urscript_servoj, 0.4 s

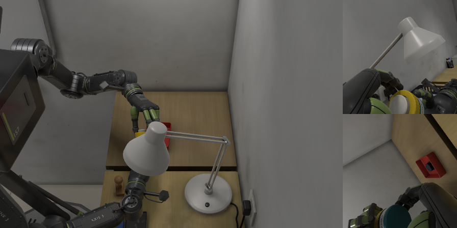R joints 32 15 -46 77 -52 56 -112, 446 97 230, -25 73 63, 23 68 -70, 50, tips 16 14 124, 24 80 125, 6 79 126, -10 43 56, -22 42 51. L joints 5 30 -2 122 78 -51 -10, 441 119 249, 23 -71 -67, -71 34 -61, 69, tips 15 -5 124, 24 -89 125, 7 -88 125, -10 -40 65, -21 -40 59. Torso joints 434. Base. Camera 709 -766 1281, -14 69 -71, 98 19 0
servoj([0.5649, 0.2675, -0.8019, 1.3359, -0.9087, 0.9756, -1.9580]) # right
rq_move(121) # right
set_thumb([0.016, 0.014, 0.124]) # right
set_index([0.024, 0.080, 0.125]) # right
set_middle([0.006, 0.079, 0.126]) # right
set_ring([-0.010, 0.043, 0.056]) # right
set_little([-0.022, 0.042, 0.051]) # right
servoj([0.0871, 0.5209, -0.0268, 2.1353, 1.3604, -0.8955, -0.1725]) # left
rq_move(73) # left
set_thumb([0.015, -0.005, 0.124]) # left
set_index([0.024, -0.089, 0.125]) # left
set_middle([0.007, -0.088, 0.125]) # left
set_ring([-0.010, -0.040, 0.065]) # left
set_little([-0.021, -0.040, 0.059]) # left
set_torso([0.434])
set_base([0.000, 0.000, 0.0000])

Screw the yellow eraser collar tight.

servoj([0.3143, 0.1444, -0.5998, 1.4371, -0.9720, 0.7685, -2.5083]) # right
rq_move(160) # right
set_thumb([0.017, 0.040, 0.119]) # right
set_index([0.022, 0.066, 0.123]) # right
set_middle([0.007, 0.067, 0.122]) # right
set_little([-0.021, 0.041, 0.051]) # right
servoj([0.1029, 0.3171, -0.0130, 2.3488, 0.6933, -1.2780, 0.7839]) # left
set_base([0.000, 0.000, -0.0001])
